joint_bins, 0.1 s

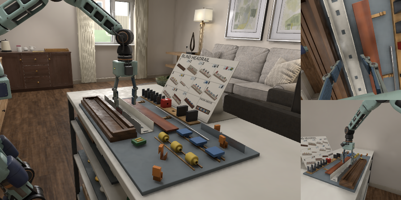R joints 18 48 -23 84 22 52 -127, 512 -309 75, 0 0 -100, 98 -18 0, 70. Torso joints 394. Base. Camera -3 -1137 371, 60 75 -28, 79 -62 2

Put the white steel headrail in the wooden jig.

128 129 129 129 128 126 128 130 128 128 128 128
